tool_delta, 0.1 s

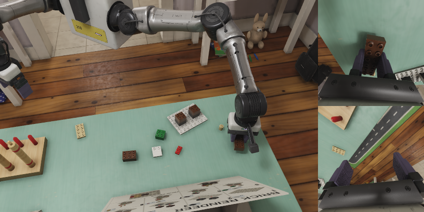R -521 610 589, 0 100 0, -85 0 52, 94. L 243 763 464, 0 100 -1, -99 0 13, 30. Base. Camera 805, -4 78 62, 100 5 0

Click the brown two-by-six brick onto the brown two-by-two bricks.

R500500500 L484535486499499519470 B500500500
